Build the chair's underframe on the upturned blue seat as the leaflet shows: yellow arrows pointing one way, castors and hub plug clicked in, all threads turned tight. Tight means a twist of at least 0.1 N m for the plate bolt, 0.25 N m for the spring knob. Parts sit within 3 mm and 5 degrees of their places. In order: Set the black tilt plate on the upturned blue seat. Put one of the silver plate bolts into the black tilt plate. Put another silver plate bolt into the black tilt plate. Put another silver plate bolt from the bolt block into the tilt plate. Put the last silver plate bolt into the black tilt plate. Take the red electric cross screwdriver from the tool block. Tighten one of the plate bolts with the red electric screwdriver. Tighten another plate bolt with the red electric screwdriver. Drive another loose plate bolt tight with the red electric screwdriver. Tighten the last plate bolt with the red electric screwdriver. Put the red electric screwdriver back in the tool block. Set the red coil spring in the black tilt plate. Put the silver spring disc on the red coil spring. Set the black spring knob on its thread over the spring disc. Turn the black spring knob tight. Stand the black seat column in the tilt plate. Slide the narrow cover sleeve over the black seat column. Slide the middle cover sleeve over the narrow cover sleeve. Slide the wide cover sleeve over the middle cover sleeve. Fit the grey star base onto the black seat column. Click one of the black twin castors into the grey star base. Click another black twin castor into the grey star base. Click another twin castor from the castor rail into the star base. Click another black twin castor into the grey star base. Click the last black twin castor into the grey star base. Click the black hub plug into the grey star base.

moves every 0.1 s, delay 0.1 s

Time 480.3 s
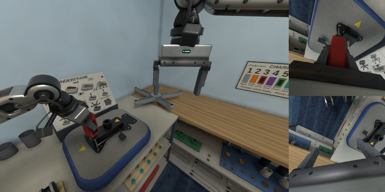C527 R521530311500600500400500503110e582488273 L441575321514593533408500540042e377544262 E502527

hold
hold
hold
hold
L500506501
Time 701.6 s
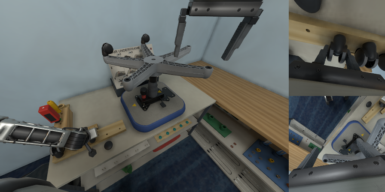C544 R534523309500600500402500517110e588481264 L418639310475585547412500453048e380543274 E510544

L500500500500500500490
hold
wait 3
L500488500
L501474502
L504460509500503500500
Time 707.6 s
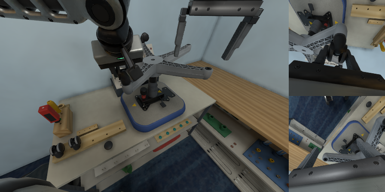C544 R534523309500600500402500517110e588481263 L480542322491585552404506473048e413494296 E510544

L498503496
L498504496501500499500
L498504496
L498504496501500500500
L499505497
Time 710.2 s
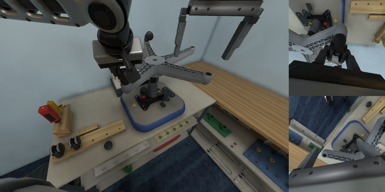C544 R534523309500600500402500517110e588481264 L478542324490584554402502480048e411494295 E510544

L470502528498521501500
L472502530498521500500
L474502532499521500500e471520480
L477501534499521501500
L479501536499521501500
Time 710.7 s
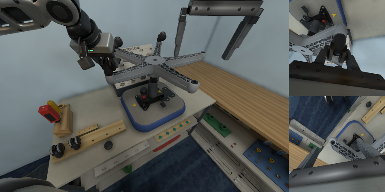C544 R534523309500600500402500517110e589481264 L462542339509584553401502515048e390507285 E510544

L482501538499521500500
L484501539499521500500
L488501540500521501500
L491501540500521501500
L494501541500520500500
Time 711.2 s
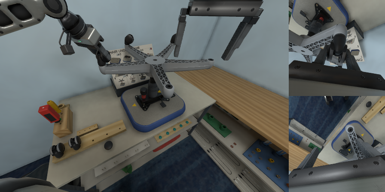C544 R534523309500600500402500517110e588481263 L452542357526584547411502546048e388513284 E510544

L497501541500520500500
L500501540500520500500e530498527
L503501538500519501500
L505500535500517501500
L506501529500515501500
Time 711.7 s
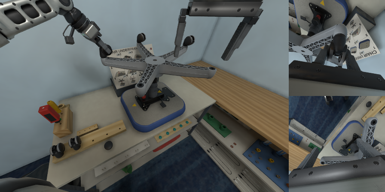C544 R534523309500600500402500517110e588481263 L449542381541584534435501576048e401513297 E510544

L506501522500512500500
L505501511500507500500
hold
hold
hold
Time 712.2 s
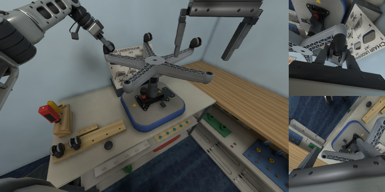C544 R534523309500600500402500517110e588481263 L450542390546584528447501585048e417513305 E510544

L502501499501502501519
L501499499
L495488496
L487474492
L480462487501499500500
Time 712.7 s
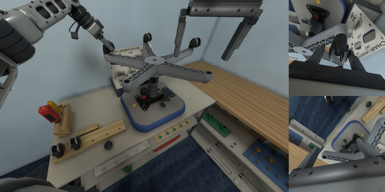C544 R534523309500600500402500517110e588481263 L450541390546585527448500585067e417513305 E510544

L476460484500498500500
L472473478500496500500e471488481
L469490472500493500497
L468509467500490500500
L472524465499489500500
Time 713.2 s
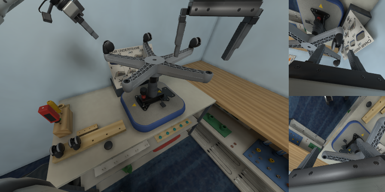C544 R534523309500600500402500517110e588481263 L436526379543585531443499582065e403507296 E510544

L477537464499488500500
L480543464500487500500
L481546463500486500500
L483547463499485500500
L484547463499484500500
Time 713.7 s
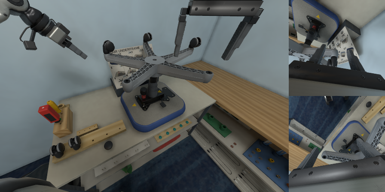C544 R534523309500600500402500517110e588481263 L424542362536584540426499568064e379519274 E510544

L485548462499483500500
L486548462500482500500
L487548462500482499500
L488548462499482499500e495513458
L488547461499481500500e497511462
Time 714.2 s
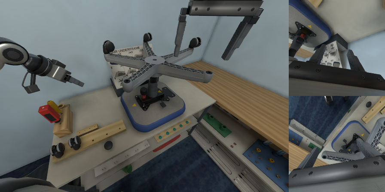C544 R534523309500600500402500517110e588481264 L416568342521584549409499541064e370529249 E510544

L489546461500480500500e499508464
L489548460500479500500e501506468
L489547460499479500500
L489546460499479500500
L490546459500478500500e501495490
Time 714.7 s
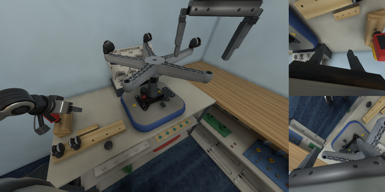C544 R534523309500600500402500517110e588481264 L409596319501585553400500501064e370534231 E510544

L491546459500477500500e499490505
L492542461500478500500e498489519
L493535467500481500500e498493526
L495526475500485500500e499497526
L497516485500490500500e500500519
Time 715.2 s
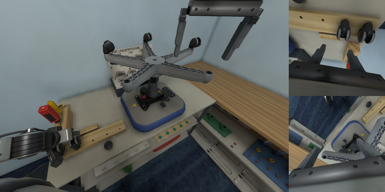C544 R534523309500600500402500518110e588481263 L405619298481585549407500463064e369530235 E510544

L498508493500495500500e500501511
hold
hold
hold
hold
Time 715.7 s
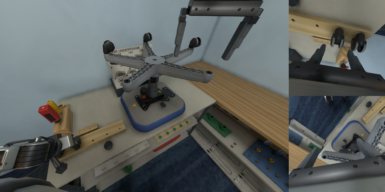C544 R534523309500600500402500517110e588481263 L404623293476585547411500455064e369530240 E510544

L497513506500499500500
L494527512501498500500
L493532514
L494528512
L496521508e506509519
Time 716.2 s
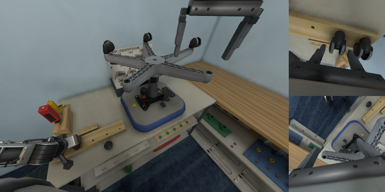C544 R534523309500600500402500517110e588481263 L401634298475585547412500453064e371533251 E510544

L497513506e504507509
L499507502e501503503
Le501502500
L500500500
L499500500500500500460
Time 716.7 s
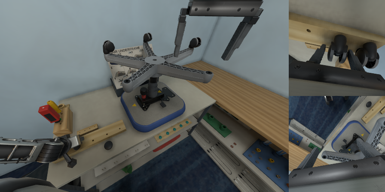C544 R534523309500600500402500517110e588481264 L400639300475585547412500453064e372536257 E510544

L500500500500500500460
L500500500500500500460
L500500500499500500490
L500500500499500500490
L500500500500500500490
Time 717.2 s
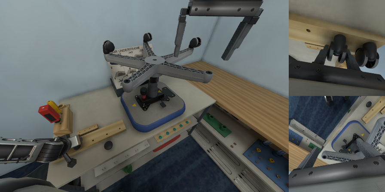C544 R534523309500600500402500517110e588481263 L400639300475585547412500453048e372536257 E510544

hold
hold
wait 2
L500488500
L501475501
L506464508
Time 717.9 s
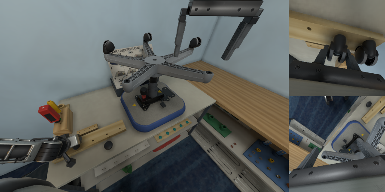C544 R534523309500600500402500517110e588481263 L400637300475585547412500453048e372535256 E510544

L512458517
L518454524500500501500
L522453526
L524452526
L525452525501500500500
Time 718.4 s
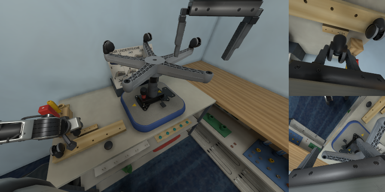C544 R534523309500600500402500517110e588481263 L407615309475585547412500453048e370530250 E510544

L526451523
L527451521
L528451519
L528451517
L529450515
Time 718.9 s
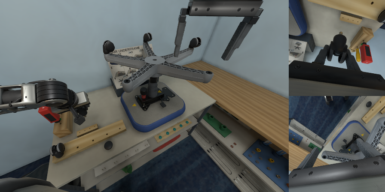C544 R534523309500600500402500517110e588481263 L422588321475584547412500453048e373531261 E510544

Re500500500 L530450514501500500500e518486538
L530450512e523480538
L531450511501500501500
L532451508
L533451506e530468530
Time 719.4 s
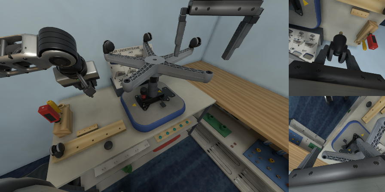C544 R534522309500600500402500517110e588481263 L439558328474584548412500453048e383523281 E510544

L534451503e531454521
L536451501e532445512
L537453498e534442503
L538454496e536441495
L540458491501500500500e538444489
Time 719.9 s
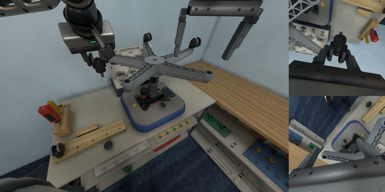C544 R534523309500600500402500517110e588481263 L457535329474584548412500453048e400499291 E510544

L541464487e539450485
L538481485e536463488
L533498485e530479496
L521512490
L509518495
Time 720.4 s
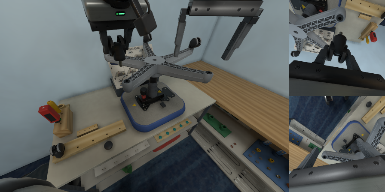C544 R534523309500600500402500517110e588481264 L478522322474583549412500453048e420477286 E510544

L501515498
L500508499
hold
hold
L500500500
hold
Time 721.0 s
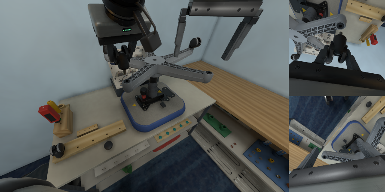C544 R534523309500600500402500517110e588481263 L479528321474583549412500453048e422478288 E510544

L500500500
L500502501
L500504501
L500506501
L500506501
L500505501
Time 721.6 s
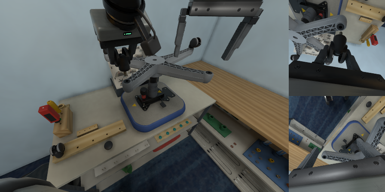C544 R534523309500600500402500517110e588481263 L479530322474583549412500453048e422478288 E510544

L500505501
L501505501
L501505501500500499500
L501505501
L500505501
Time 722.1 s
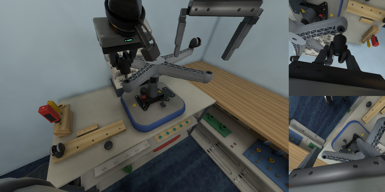C544 R534523309500600500402500517110e588481263 L480532322474583549412500453048e422479289 E510544

L500505501
L500506501
L500506500
L500505500
L500505500
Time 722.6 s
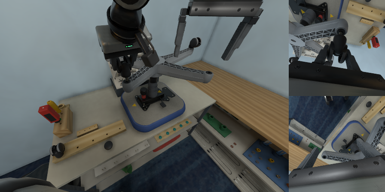C544 R534523309500600500402500517110e588481263 L480536323475583549412501453048e422481290 E510544

L500506500
L500507500
L500507501
L501507501
L501508502
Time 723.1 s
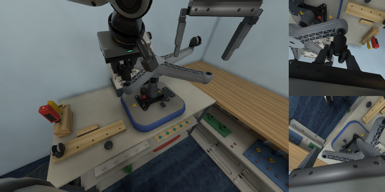C544 R534523309500600500402500517110e588481264 L479538322474584548412500453048e422482292 E510544

L501508503501500499500
L500508503502500498500
L500509502503500498500e498499498
L500509502504500498500
L500509503
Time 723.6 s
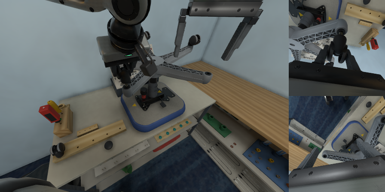C543 R534523309500600500402500517110e588481264 L479540321475584548411500454048e422482292 E510544

L499509503504500498500
L499509503504499498500
L499510503504499498500
L499511502503500499500
L498512502503500499500
